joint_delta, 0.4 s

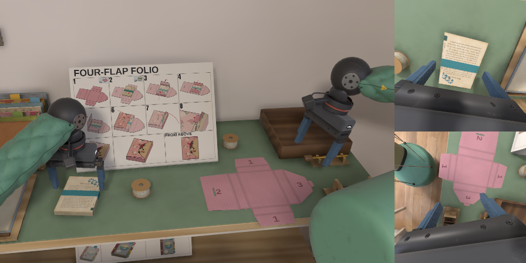R joints 108 31 -92 112 -66 78 -53, 638 48 158, -9 24 -97, 74 67 10, 90. L joints 140 101 -126 120 89 -106 32, 503 639 45, -1 0 -100, -17 99 0, 110. Torso joints 447. Camera -221 202 733, 83 14 -54, 19 -98 3

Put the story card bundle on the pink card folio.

R477543476532471432637500 L468498521501501512499500
